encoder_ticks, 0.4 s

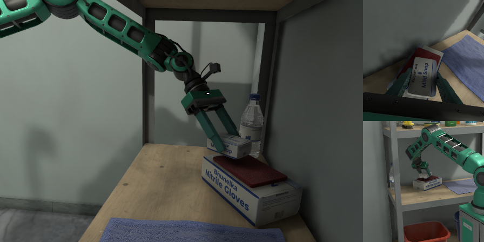R joints 70 59 -15 69 30 28 44, 221 -923 130, -55 -45 -71, -63 77 0, 68. Camera -381 -747 347, 97 -7 -25, -6 -100 4
2850,2718,1879,2828,2392,2370,2553,68

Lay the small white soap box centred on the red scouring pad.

2872,2858,1825,2558,2453,2580,2573,66
